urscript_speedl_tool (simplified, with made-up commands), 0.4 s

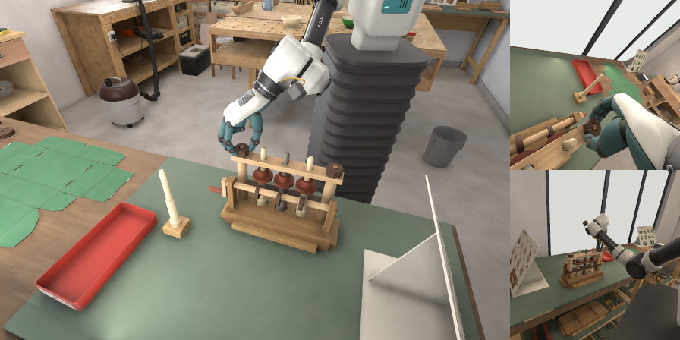R -26 378 530, 0 100 0, -97 0 -26, 26, tips 16 28 123, 24 68 125, 6 70 125, -10 40 63, -21 40 56. Base. Camera 607, 0 65 76, 100 -1 0

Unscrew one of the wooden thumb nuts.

speedl(in_tool([-0.005, -0.001, -0.001, 0.00, 0.00, -2.10]), a=5)
rq_move(227)
set_thumb([0.003, 0.025, -0.013])
set_index([-0.002, -0.014, -0.004])
set_middle([-0.002, -0.012, -0.006])
set_ring([0.000, 0.000, -0.006])
set_little([-0.001, -0.001, -0.007])
set_base([0.000, 0.000, 0.000])
